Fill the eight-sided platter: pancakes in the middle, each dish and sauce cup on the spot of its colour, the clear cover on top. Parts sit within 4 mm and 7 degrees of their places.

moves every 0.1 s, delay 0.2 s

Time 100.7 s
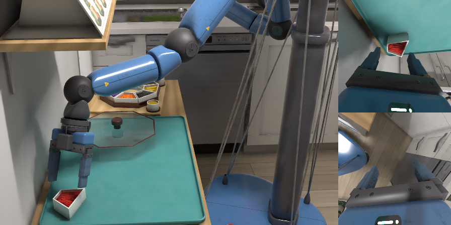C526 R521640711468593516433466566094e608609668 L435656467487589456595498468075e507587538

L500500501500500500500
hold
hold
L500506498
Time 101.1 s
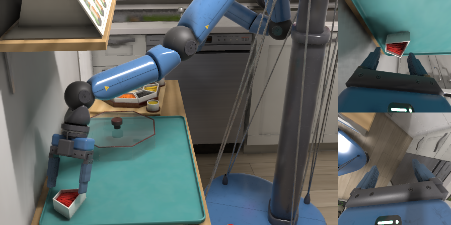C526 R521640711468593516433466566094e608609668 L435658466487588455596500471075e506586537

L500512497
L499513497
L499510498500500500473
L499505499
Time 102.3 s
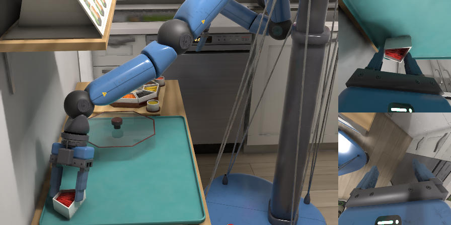C526 R521640711468593516433466566094e608609668 L435663465487588455596500471056e502580534

L499475506500504500500
L498471518500512500500
L496470530500519500500
L495476540500524500500
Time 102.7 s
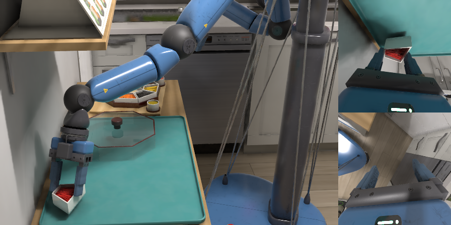C526 R521640711468593516433466566094e608609668 L434658466486589456595500469056e506585537

L493485548500529500500
L493493554500533500500
L493497556500534501500
L494500557500533501500
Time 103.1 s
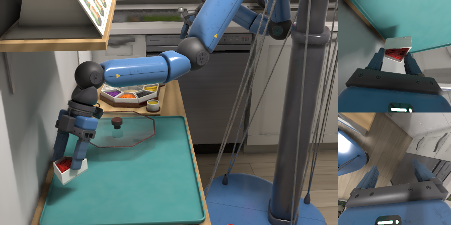C526 R521640711468593516433466566094e608609668 L432648482471589464578500438056e516597547

L494501558500533500500
L495500558500533500500
L496500559500533500500
L496501560500533500500
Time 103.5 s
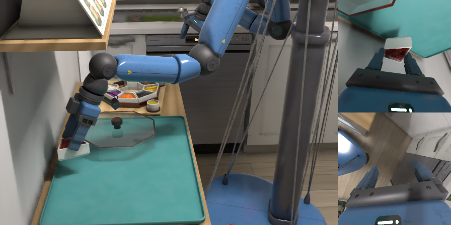C526 R521640711468593516433466566094e608609668 L430647507457588482539500408056e525604556

L497501560501532500500
L499500560501532500500
L500500560500532500500
L501500560500532500500
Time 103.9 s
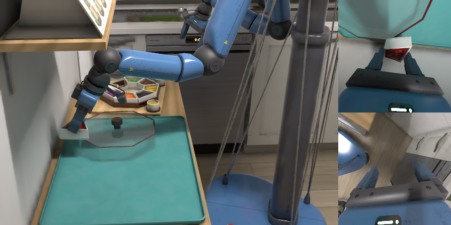C526 R521640711468593516433466566094e608609668 L428647533453588504490500400056e529607562

L503500560501532500500
L504500560501531500500
L505500559500531500500
L506499559500531500500
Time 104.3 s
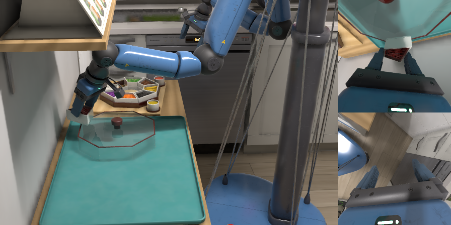C526 R521640711468593516433466566094e608609668 L429647559461588526445500417056e528607566

L507499558501531500500
L509500557501531500500
L510500557500531500500
L511499556500531500500
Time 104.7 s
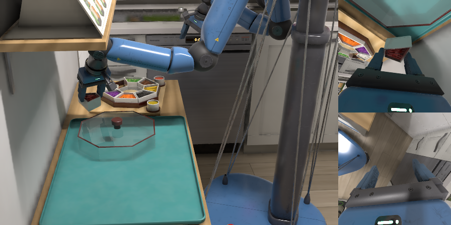C526 R521640711468593516433466566094e608609668 L432647585477588541413500451056e524606570

L513499556500531500500
L513499555500531500500
L513499553500531500500
L514499552500532500500
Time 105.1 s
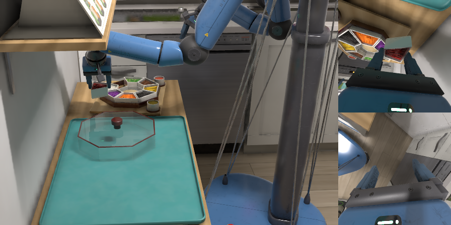C526 R521640711468593516433466566094e608609668 L437647610498588547400500497056e517603577

L515500551500532500500
L515501549501531500500
L514502545501530500500
L511502536500525500500
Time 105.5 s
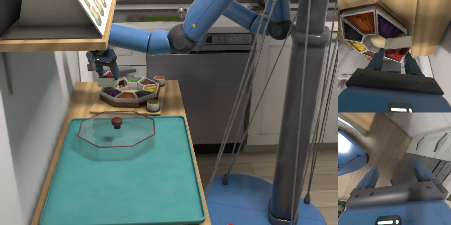C526 R521640711468593516433466566094e608609668 L443647634521589542411500545056e508596588

L507502523500516500500
L504504511500508500500
L502505504
L500504500
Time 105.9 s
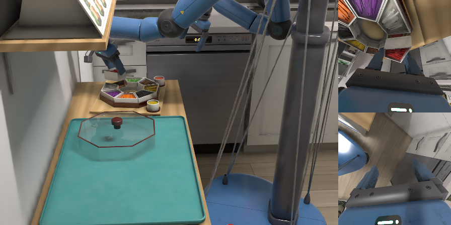C526 R521641712468593516433466566094e608609668 L448649649535588531433500574056e500587600

hold
hold
hold
hold
